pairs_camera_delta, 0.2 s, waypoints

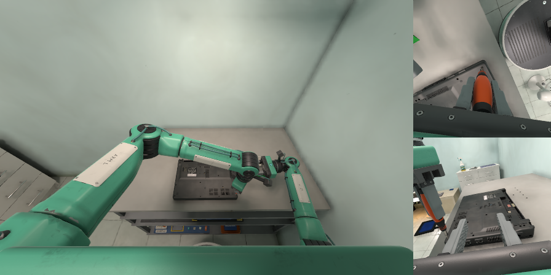R 227 163 733, -99 9 8, -1 -72 69, 50. L 153 241 655, 0 69 72, -60 58 -55, 26. Base. Head 0 46. Camera 759, 0 -69 -72

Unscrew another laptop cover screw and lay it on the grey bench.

R: position x=+0 y=+0 z=+0 | L: position x=+0 y=+1 z=+2 rotation rx=-0.1 ry=-12.9 rz=-13.3 grip=-26 | base forward=+0 left=+0 turn_left=+0.0
